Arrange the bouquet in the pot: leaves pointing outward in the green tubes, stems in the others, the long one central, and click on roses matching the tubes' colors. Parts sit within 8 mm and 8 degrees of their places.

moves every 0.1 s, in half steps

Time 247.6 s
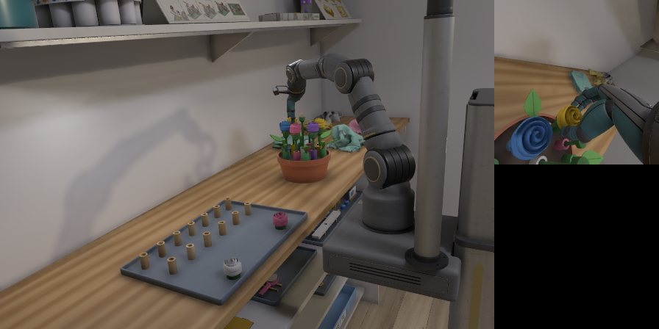C518 R536580631499600500500500600037t512514604i520563605m505563605e570534533

Rt500499500
Rt500499500i500502500m500502500
Rt500499500i500502500m500502500
R500498500t500494500i500506500m500505500
R500482500t501493500i500508500m500508500
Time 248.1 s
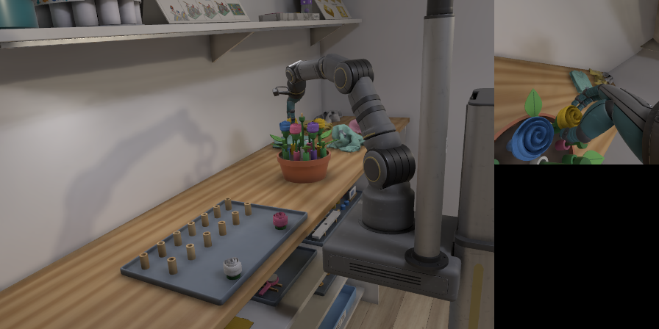C518 R536581631499600500500500600044t512510605i520567605m505567605e570534533

R500462500t501495500i500505500m500505500
R495438493t500499500
R490424485500502497500
R477428464499506496500t500501500
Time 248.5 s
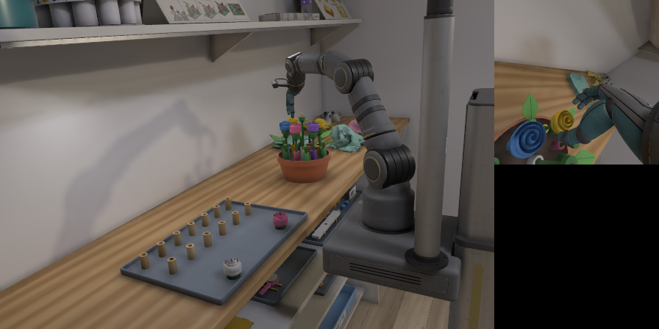C518 R535572630499600500500500600054t513506605i520572605m505572605e569534533

R464446442501510494500
R451472417500512493500
R445494397500514493500
R443516388500514493500
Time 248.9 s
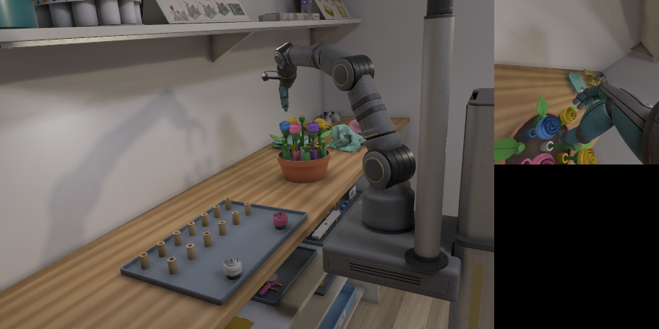C518 R528566618503600500507500600053t513506605i520572605m505572605e568530525

R446530384500514493500
R450540384499514491500
R453546384499514491500
R458550385497514492500
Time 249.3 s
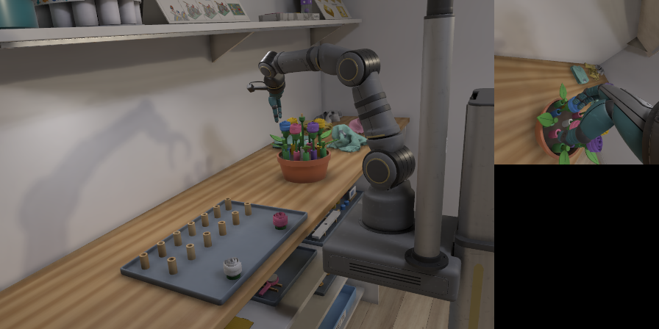C518 R519572598507600500515499599053t513506605i520572605m505572605e568526515

R463550384497514492500
R466552382497514492500
R470552381497514492500
R475552381497516492500
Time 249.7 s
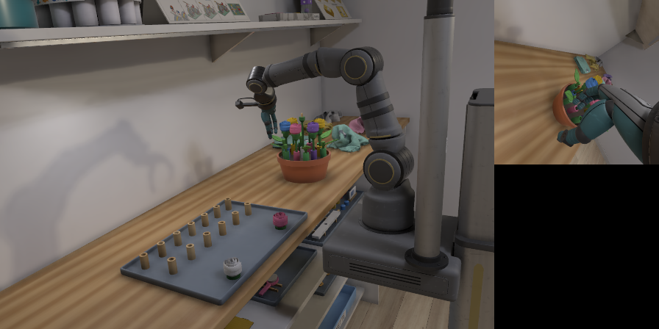C518 R513581577511599498524499597053t513506605i520572605m505572605e569525509

R480552382497516492500
R485552381497516492500
R488552382497514492500
R491550379496514491500
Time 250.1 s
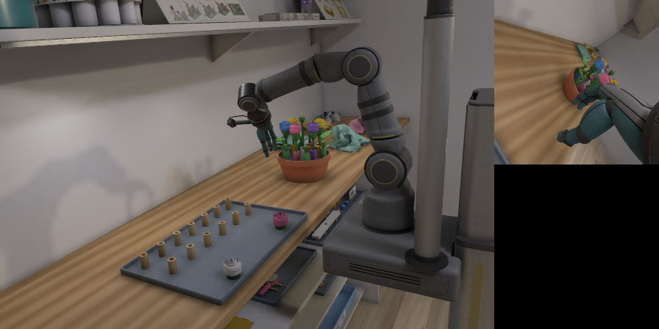C518 R510590556515599496533499595053t513506605i520572605m505572605e568525506

R495550379494514492500
R501550380494514492500
R505552382495514493500
R507548388495514493500
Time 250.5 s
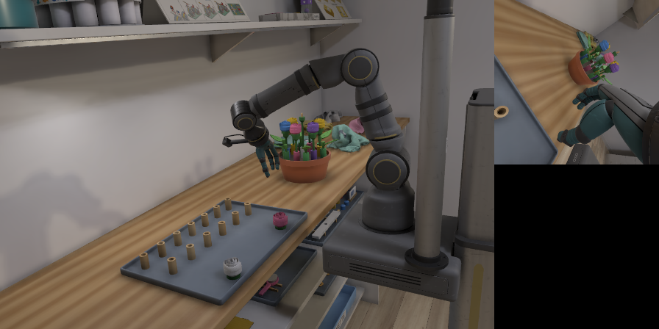C518 R509599535520598492540499592053t513506605i520572605m505572605e565525504

R509544394495514493500
R510540407495512493500
R511536421497510495500
R510532437498508497500
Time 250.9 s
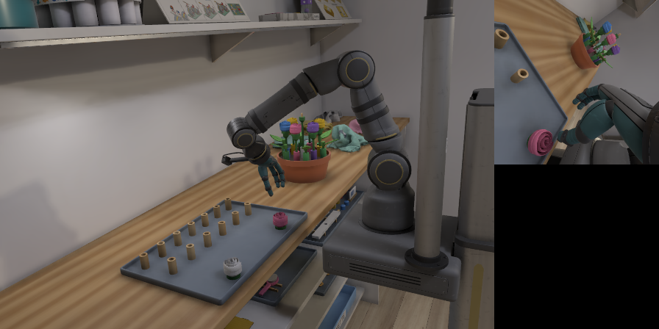C518 R511606518522597489547499588053t513506605i520572605m505572605e561526502

R509530450498506497500
R506524467e486506505
R505520479
R503516493
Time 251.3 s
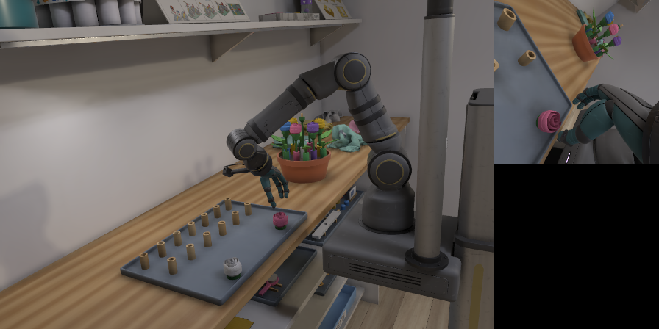C518 R512611510523596488549499587053t513506605i520572605m505572605e559527502

R502516499
R501514502
R500510503
R500508503
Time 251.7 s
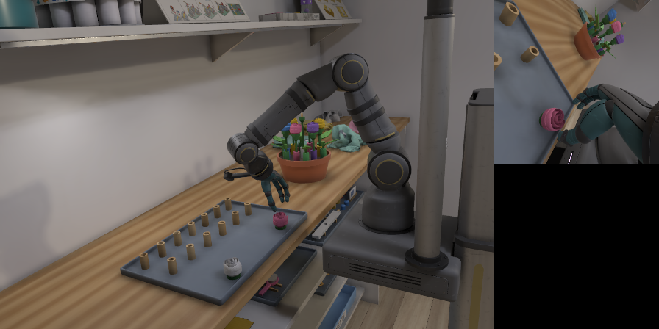C518 R512613510523596488549499587053t513506605i520572605m505572605e558528503

R500506503
R501506502
hold
hold
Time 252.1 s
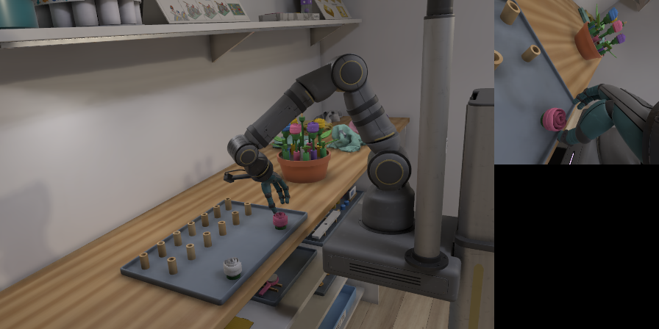C518 R512614510523596487549499587053t513506605i520572605m505572605e557528503

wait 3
R500500503
hold
hold
R500510503498500501500
R500522503
R500534503
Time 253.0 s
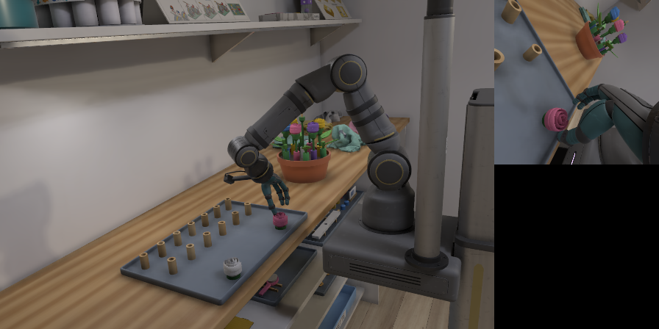C518 R512616510523596487549500587053t513506605i520572605m505572605e556528503

R500538503
R500532503
R500526503t500503500i500497500m500497500
R500516503t500505500i500494500m500495500
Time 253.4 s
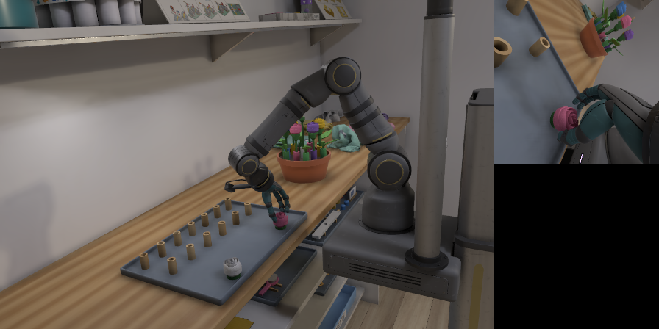C518 R512621510523596487549500587053t513507605i520572605m505572605e553530504

R500510500m500495500
Rt500505500i500495500m500495500
Rt500504500i500495500m500495500
Rt500504500i500495500m500495500
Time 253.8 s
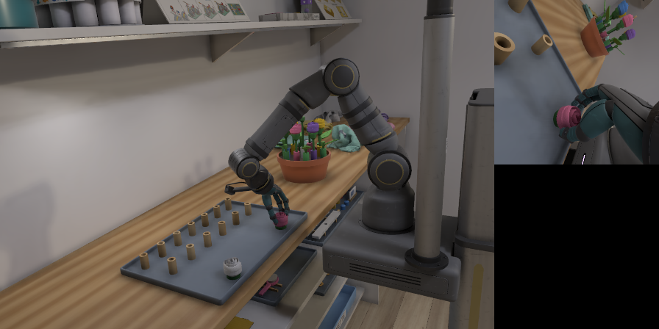C518 R512623510523596487549500587041t513512605i520565605m505565605e553530504

Rt500499500i500498500m500501500
Rt501512498i499496499m500495498
Rt502525494i499490498m500489496
Rt503533490i498485497m499485495
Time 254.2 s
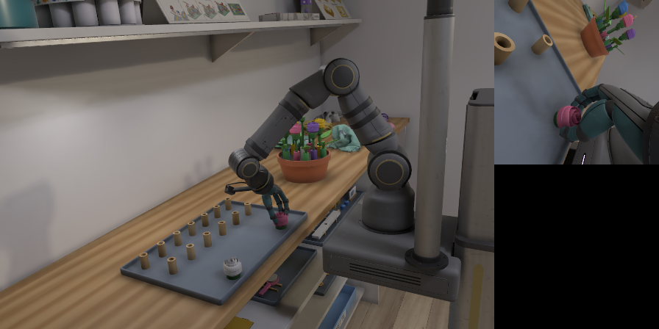C518 R512623510523596487549500587037t513514604i520563605m505564605e553530504

R500496503
R500482507t502532490i498483496m500483495
R500464514
R499444537500496500500
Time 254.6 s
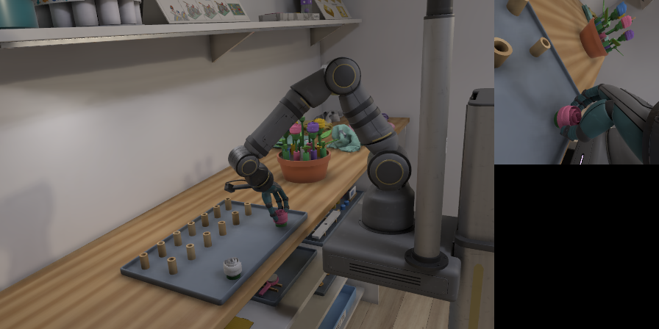C518 R512622511523596487549500587036t513515604i520563605m505564605e554530504

R497432566500494500500
R497428593500490500500
R498430609500488500500
R502432618500486500500
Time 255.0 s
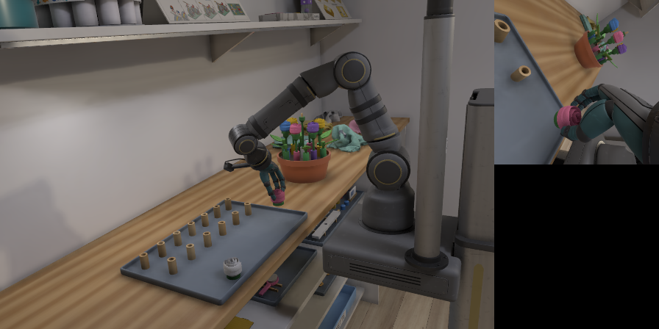C518 R512609524523597488545501589036t512514604i521563605m506563605e561527504

R505432621500486500500
R509432621501486502500
R512434621503486500500
R516434621502486499500
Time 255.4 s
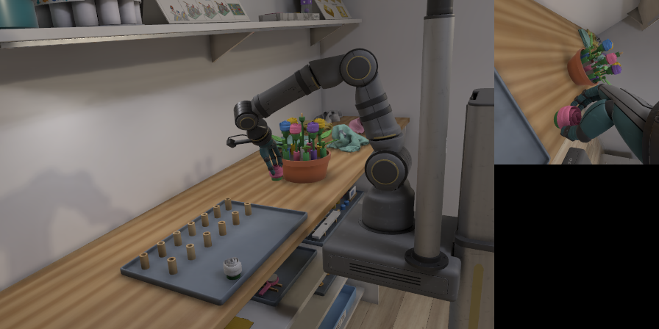C518 R513597545524597490537501593036t512514604i521563605m506563605e566525506

R519434621502486499500
R522432619500486500500
R527432618501486502500t504532489
R530432616501486502500
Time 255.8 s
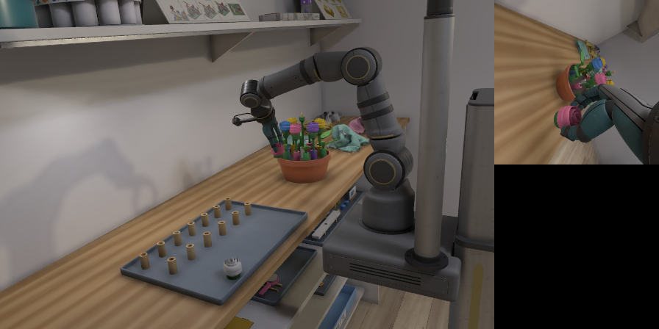C518 R516587563525597491530501595036t512514604i521563605m506563605e568525508

R534434615502486499500
R539434614502486499500
R543434614502486499500
R547432612501486502500
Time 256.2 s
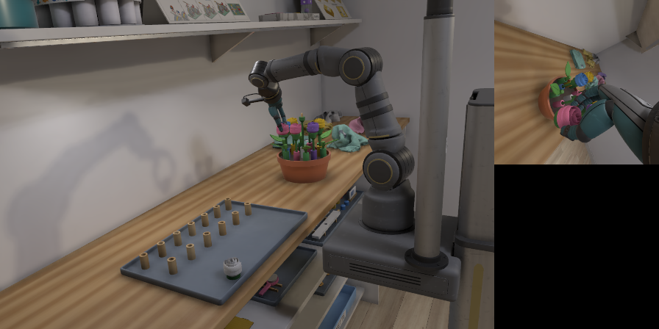C518 R523574585525597494521501598036t513515604i521563605m506564605e569525512

R549434612500486500500
R554438611500486500500
R558444611502486499500
R564452612503486500500
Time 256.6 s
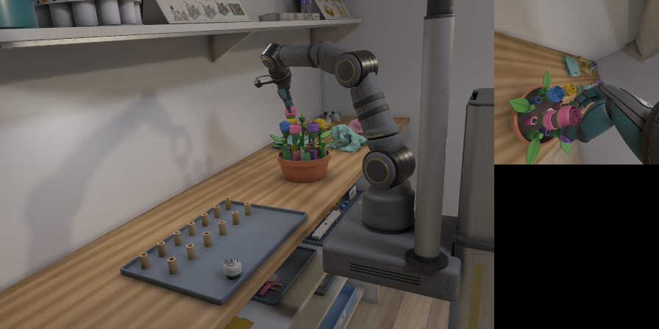C518 R533563605526597496513501599036t513515604i521563605m506564605e567528519

R567460609503486500500
R569478605500486500500
R566498598500486500500
R557524582500488500500
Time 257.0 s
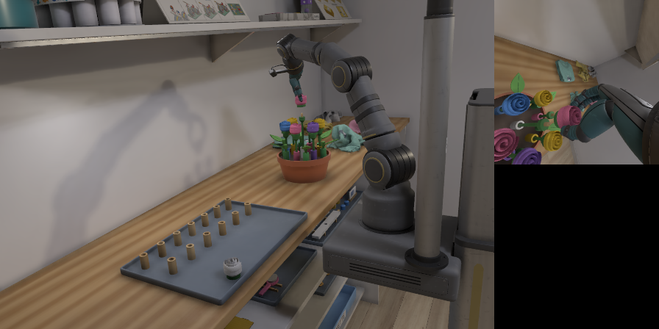C518 R545559623526597498505501600036t513515604i521563605m506564605e567532529

R545544561503490500500
R529554538
R517554520503496500500
R506544508500496500500
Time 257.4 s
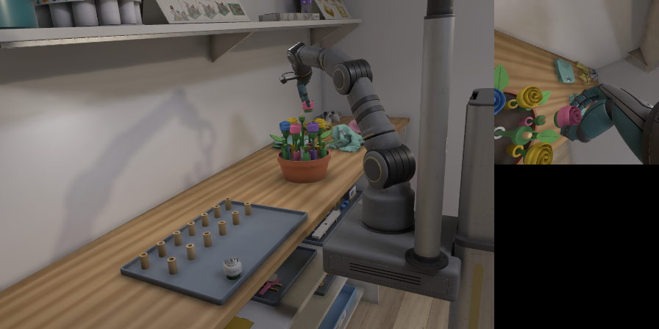C518 R551567631526597500500500600036t513515604i521563605m506564605e569534533

R502532503
R501522502
R500518500
R500514500
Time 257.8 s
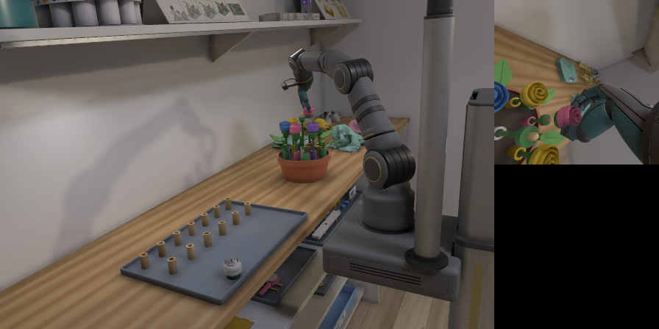C518 R551571632526597500499500600036t513515604i521563605m506564605e569534532

R500510500
R500508500
R500508500
hold
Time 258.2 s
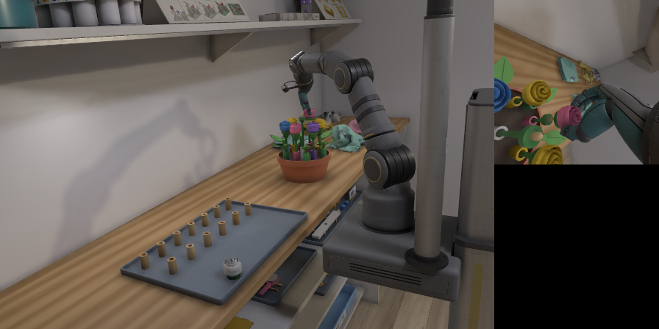C518 R551574632526597500499500600036t513515604i521563605m506564605e569533532

R498504501
hold
Rt505532490m499484495
hold
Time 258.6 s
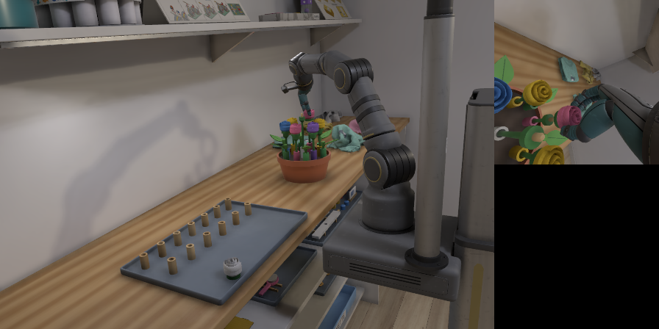C518 R551574632526597500499500600036t513515604i521563605m505563605e569533532

hold
hold
R499506498502502506500
R500514497500504510500t501532490
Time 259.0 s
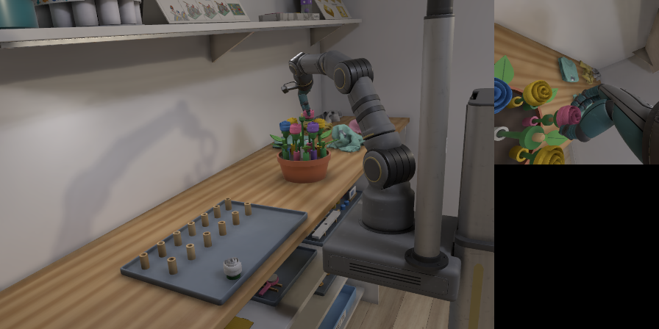C518 R551574632525597500499500600036t515514604i520563605m505563605e569533532

R500522497500504510500
R500524497e510496498
R500526500
R500524500
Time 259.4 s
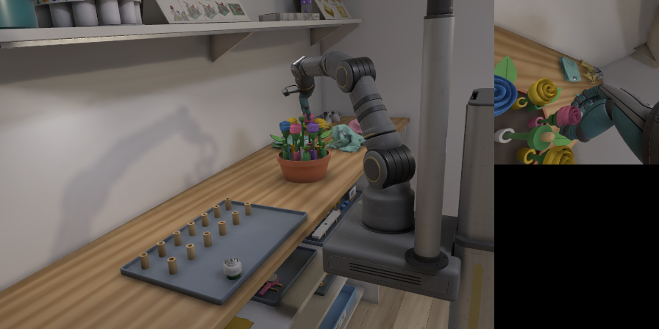C518 R551578631521598500501500600036t515514604i520563605m505563605e571533531

R498524501
R497524500
R500520500
R500520500t501532490i498483496m500485496
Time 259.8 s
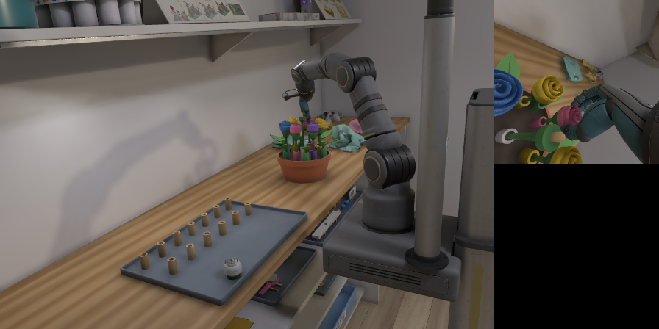C518 R551581631521598500501500600035t514514604i520563605m505563605e571532531

hold
hold
R500510503
R500502503
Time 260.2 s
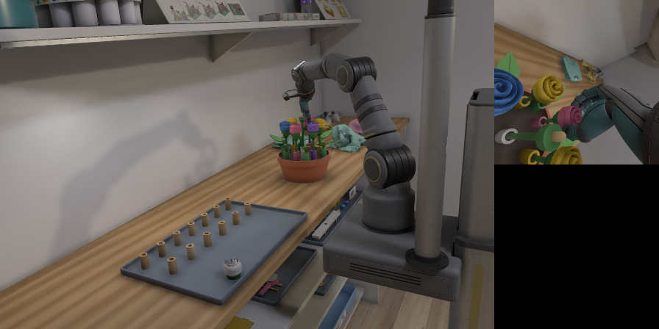C518 R551581631521598501501499600035t512515604i520562605m504563605e571532531

R500494503
R500486500
R500486500
hold
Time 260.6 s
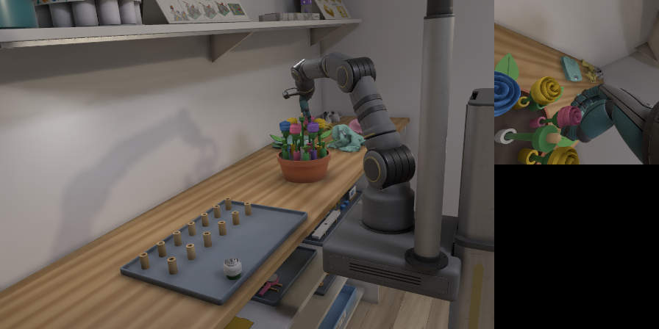C518 R551580631521598500501500600036t512515604i521563605m505564605e571533531

hold
hold
R500504500
R500508500t502525493i498487497m500488496
R500510500t501509499i499496499m500496499
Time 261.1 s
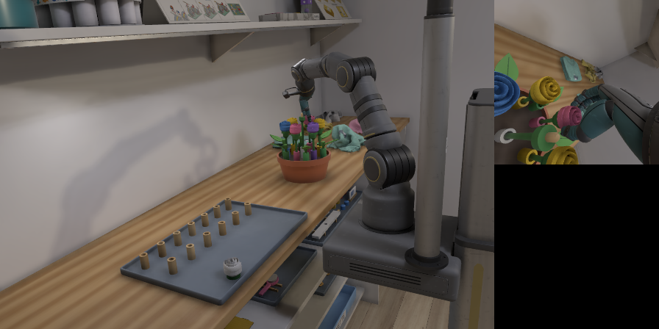C518 R551580631521598500501500600036t512515604i521563605m505564605e571533531

R498508501t500499500i500501500m500501500
Rt500499500i500501500m500501500
Rt500499500i500502500m500502500
R500500500t500499500i500502500m500502500
R500498500t500494500i500506500m500505500
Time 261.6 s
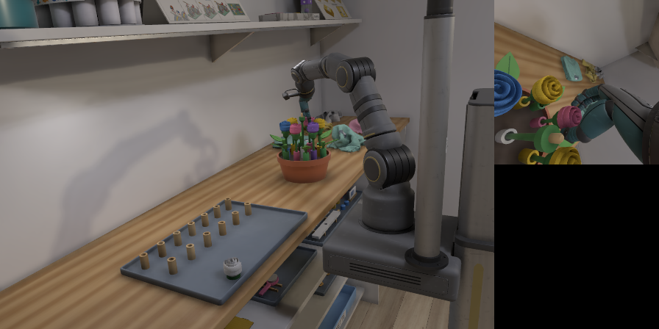C518 R551581631521598500501500600042t512512604i520566605m505566606e571533532

R500480500t500493500i500508500m500508500
R499458498t501495500i500505500m501505500
R493432493500498500500t501498500
R483418483501496502500
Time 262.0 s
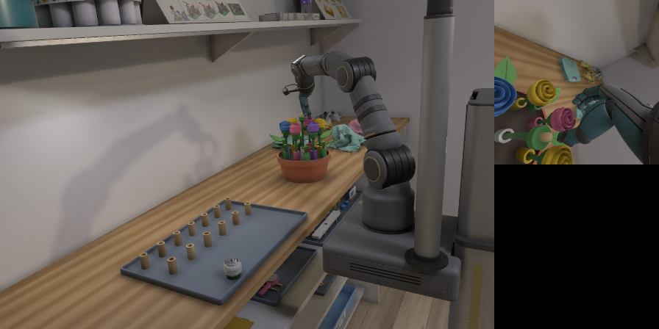C518 R551575631521598500501500600054t513506605i521572605m505573606e571532531

R462422460501492502500t500501500
R445436439500490503500
R429460416500488503500
R419480403500488503500
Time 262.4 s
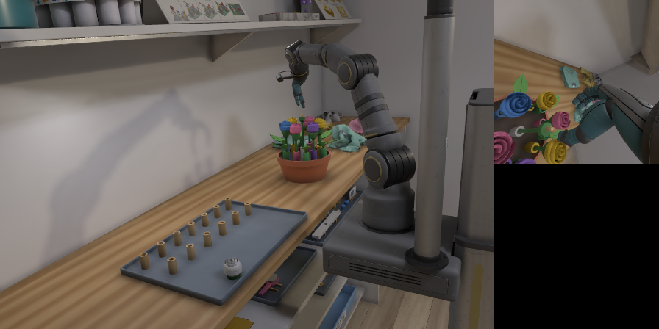C518 R543564622519598501495500600053t513506605i521572605m506573606e571529525

R415500393500486503500
R416512391498486504500
R419522388499486506500
R422526389499486506500
